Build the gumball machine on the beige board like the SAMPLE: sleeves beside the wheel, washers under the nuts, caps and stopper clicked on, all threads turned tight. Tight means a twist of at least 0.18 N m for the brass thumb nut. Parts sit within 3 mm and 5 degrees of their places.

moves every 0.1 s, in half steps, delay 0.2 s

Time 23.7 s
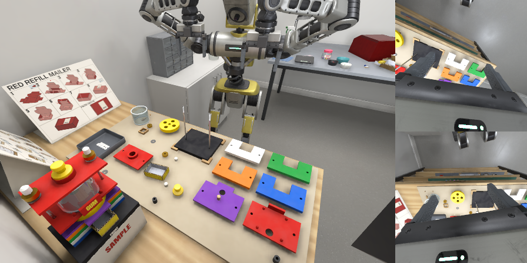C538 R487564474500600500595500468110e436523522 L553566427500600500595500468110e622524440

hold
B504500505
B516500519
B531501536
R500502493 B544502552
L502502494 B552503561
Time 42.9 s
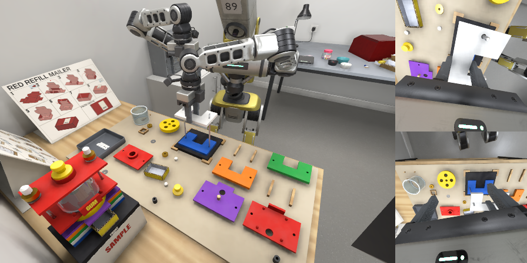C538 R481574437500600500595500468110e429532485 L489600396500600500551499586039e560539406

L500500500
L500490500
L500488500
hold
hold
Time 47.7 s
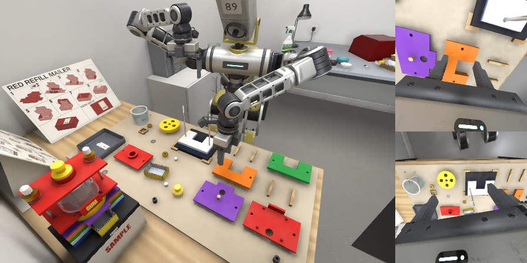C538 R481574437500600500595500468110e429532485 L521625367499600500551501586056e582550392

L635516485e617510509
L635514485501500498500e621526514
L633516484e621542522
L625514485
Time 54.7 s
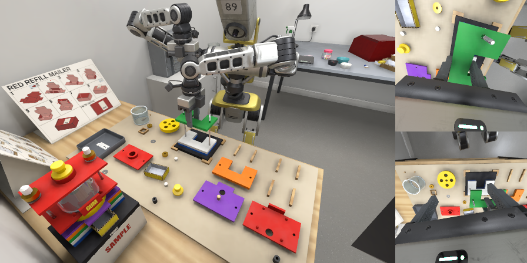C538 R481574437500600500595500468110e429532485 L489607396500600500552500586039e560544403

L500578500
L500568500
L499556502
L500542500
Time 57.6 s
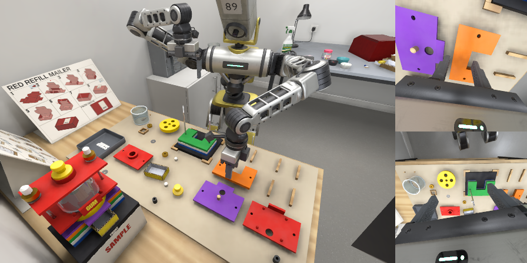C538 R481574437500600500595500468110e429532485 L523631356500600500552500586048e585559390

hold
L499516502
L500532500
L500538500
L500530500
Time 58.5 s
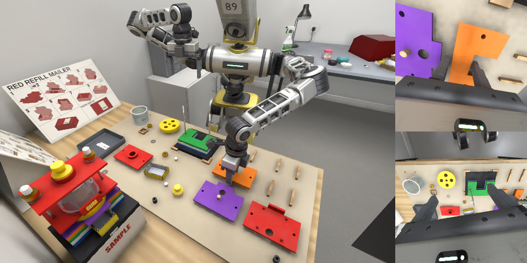C538 R481574437500600500595500468110e429532485 L524638356500600500552500586048e584563389

hold
hold
hold
L500500500500500500492
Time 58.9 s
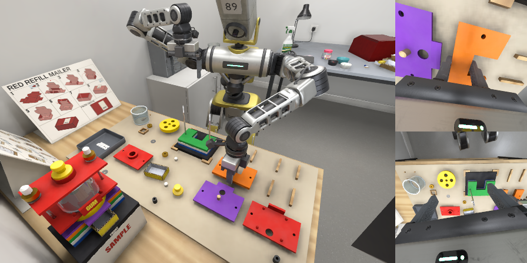C538 R481574437500600500595500468110e429532485 L524638356500600500552500586039e584563389

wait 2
L500478500
L499452502
L495420506
L491400513e499442514
L484384518
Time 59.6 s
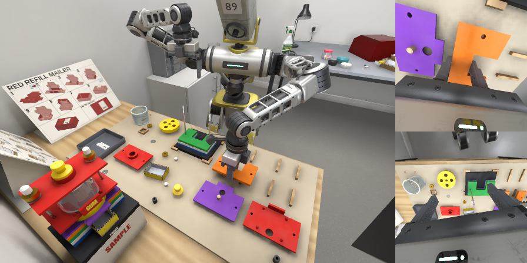C538 R481574437500600500595500468110e429532485 L524632356500600500552500586039e585560389

L482380521
L481380523
L475382527
L461396543
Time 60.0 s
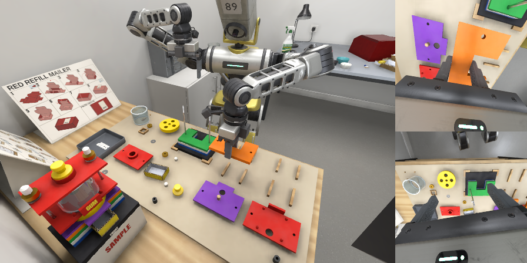C538 R481574437500600500595500468110e429532485 L520607360500600500552500586039e585548393

L447418562
L432454579
L423484588
L421506591e443488530
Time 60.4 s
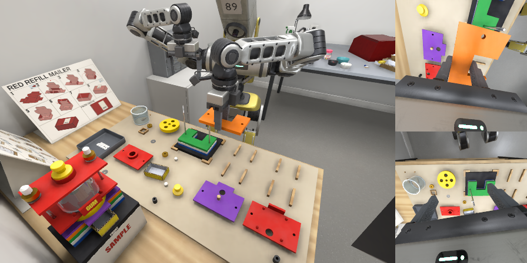C538 R481574437500600500595500468110e429532485 L511587371500600500552500586039e578539398

L424514586
L438514571
L454512553
L471518533
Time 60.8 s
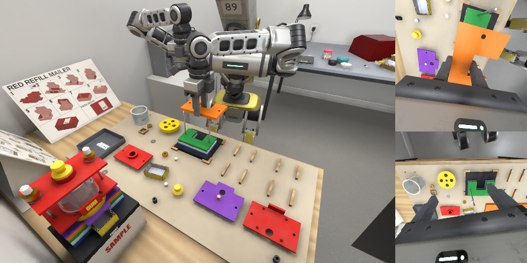C538 R481574437500600500595500468110e429532485 L495588390501600500552500586039e566536404

L483520520
L493514510
hold
hold
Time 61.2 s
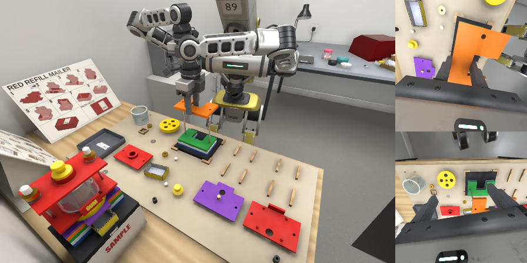C538 R481574437500600500595500468110e429532485 L489591396500600500552500586039e560537407

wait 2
L501504498500498500500
L501510498
L500518500
L500524500
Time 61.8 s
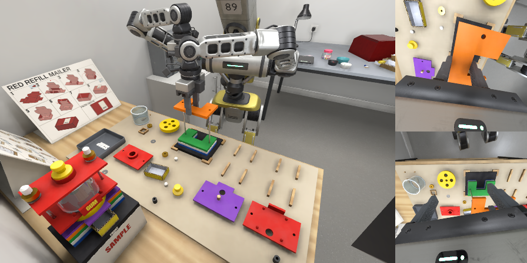C538 R481574437500600500595500468110e429532485 L489592396500600500551500586039e560538407

L500528500
L500528500
L500528500
L500524500
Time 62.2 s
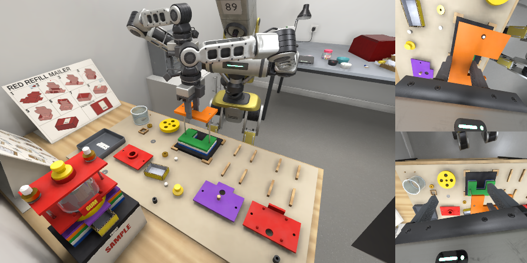C538 R481574437500600500595500468110e429532485 L489597396500600500551500586039e560540406

L500514500
hold
hold
hold
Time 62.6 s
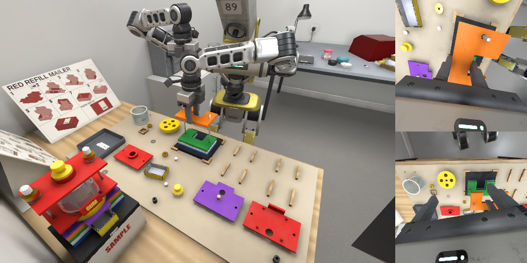C538 R481574437500600500595500468110e429532485 L489602396500600500551500586039e560541404

L500524500
L500552500
L500576500
L500584500e493530490
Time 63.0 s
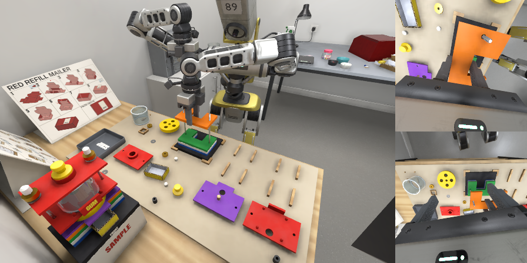C538 R481574437500600500595500468110e429532485 L489605396500600500551500586039e560542404

L500584500500502500500
L500576500
L500558500
L500538500
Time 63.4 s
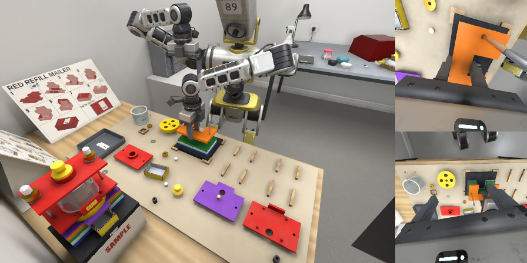C538 R481574437500600500595500468110e429532485 L489622396500600500552499586039e559549402

L500516500
hold
L500502500
hold
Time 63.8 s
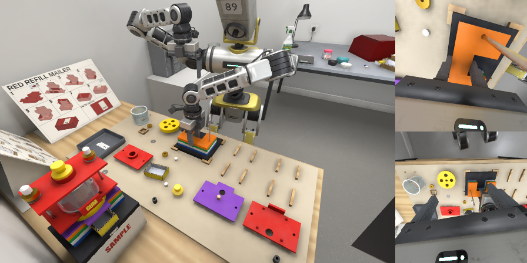C538 R481574437500600500595500468110e429532485 L489629396500600500552500586039e558553401

L500502500500500500513
hold
hold
hold
R500496500500504500460 L500496500
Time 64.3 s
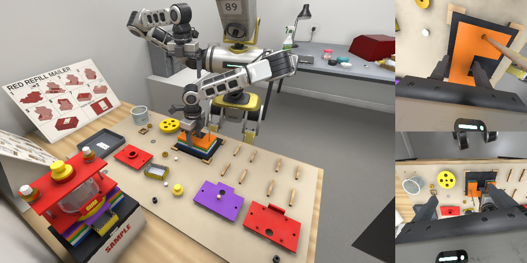C538 R481574437500600500595500468110e429532485 L489630396500600500552500586052e558554401

R500478500500522500460 L498476499
R500458500500544500460 L496454489500500500478
R500448497500556500486e519470511 L482454457
R499450494500562500500e523468512 L468466422500502500500
R496458489500568500500e523470509 L496478408500506500500
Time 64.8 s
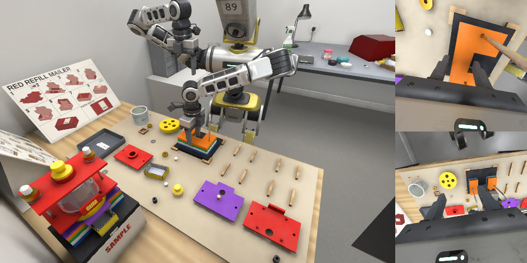C538 R481569437500600500588500453070e431530486 L488625395500600500552500586043e558552401

R495466484500574500500e522474507 L548482404500510500500
R495480479500576500500e523476502 L592484406499514502500
R495496474500576500500e520480500 L612488416499516502500
R490512466500578500500 L613488427498516499500
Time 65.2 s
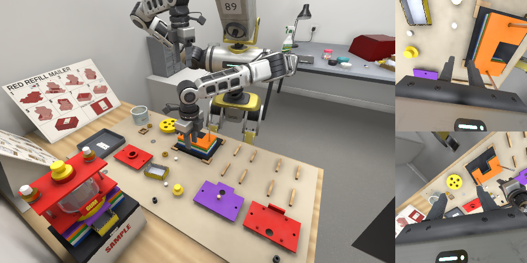C538 R480560435500600500555500416066e436524488 L489619377500600501555499583030e557555401

R488526459500578500500e505500476 L611488433498516499500
R486540455500576500500 L593490444500512500500
R486550452500576500500e498510469 L565492459501508498500
R485554449499578502500e499512464 L535496479501506498500
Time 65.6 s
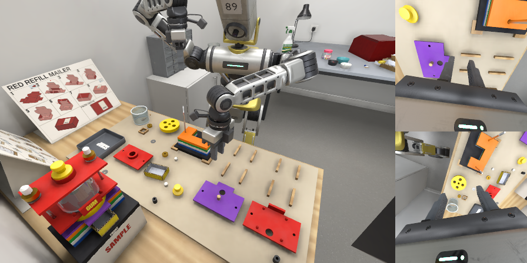C538 R479562428500600500501500400066e439521486 L513616361500600500565500576030e577552393

R484556448499578502500 L513500492
R485556449500578500500e500514463 L501500498
R485556449500578500500e501516461
R485556449498578499500e507510463
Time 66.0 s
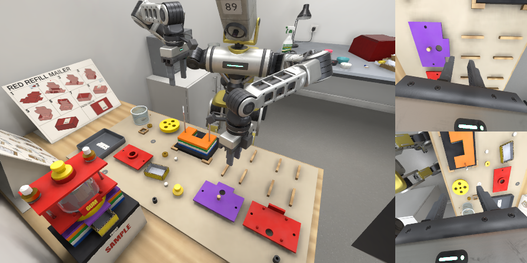C538 R475573417500600500446500416066e439523478 L523615355500600500568500573030e584552391

R486556448497578500500e507514460
R486554448499576502500e502522457
R485556449500576500500e497532453
R485556449500578500500e502530457
